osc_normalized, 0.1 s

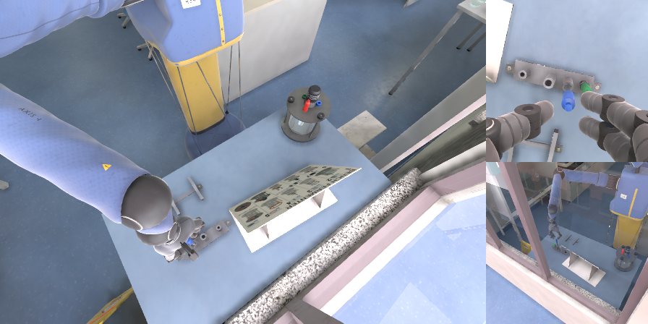R 805 -474 199, 0 0 -100, 17 -98 0, 28, tips 0 -26 176, 15 24 178, -15 25 178. Base. Camera 962 -373 922, -35 24 -90, 55 83 0

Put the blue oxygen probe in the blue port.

[0.004, 0.000, -0.062, 0.000, 0.000, 0.000, 0.63, 0.000, 0.000, 0.000, 0.000, 0.000, 0.000, 0.000, 0.000, 0.000, 0.000, 0.000, 0.000]
